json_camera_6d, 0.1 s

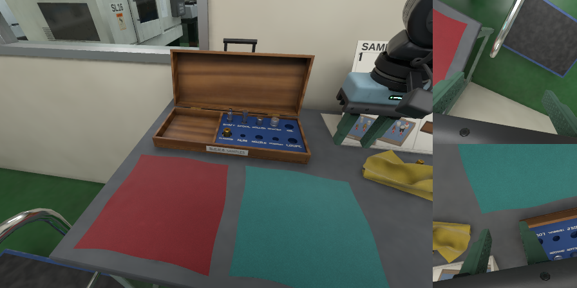R 264 -10 352, 3 69 72, -98 -12 15, 39. L -406 -25 221, 0 77 64, -100 6 -7, 110. Base. Head -5 40. Camera 372, 0 -77 -64
{"right": {"position": [0.264, -0.010, 0.352], "rotation": [-0.190, 0.712, -0.676, -0.981, -0.117, 0.152], "gripper": 0.039}, "left": {"position": [-0.406, -0.025, 0.221], "rotation": [0.087, 0.641, -0.763, -0.996, 0.056, -0.066], "gripper": 0.110}, "base": [0.000, 0.000, 0.000], "head": [-0.087, 0.698]}

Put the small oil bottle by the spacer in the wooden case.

{"right": {"position": [0.268, -0.007, 0.349], "rotation": [-0.190, 0.712, -0.676, -0.981, -0.117, 0.152], "gripper": 0.039}, "left": {"position": [-0.406, -0.025, 0.221], "rotation": [0.087, 0.641, -0.763, -0.996, 0.056, -0.066], "gripper": 0.110}, "base": [0.000, 0.000, 0.000], "head": [-0.084, 0.697]}
